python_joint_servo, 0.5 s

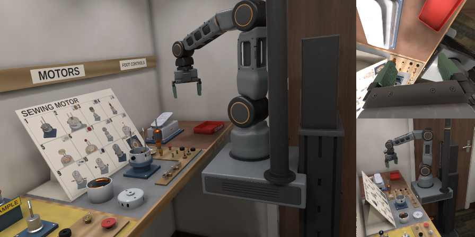R joints 20 -11 121 0 70 37, 347 -108 1064, 1 -1 -100, -85 -53 0, 94. Torso joints 452. Base. Camera -158 949 1230, 46 -86 -23, -89 -45 -10
arm.servo_j([0.357, -0.195, 2.107, -0.003, 1.220, 0.652])
arm.gripper.move(0.094)
torso.move(0.452)
base.move(0.000, 0.000, 0.000)

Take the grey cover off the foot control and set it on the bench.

arm.servo_j([0.239, -0.042, 1.994, -0.001, 1.180, 1.168])
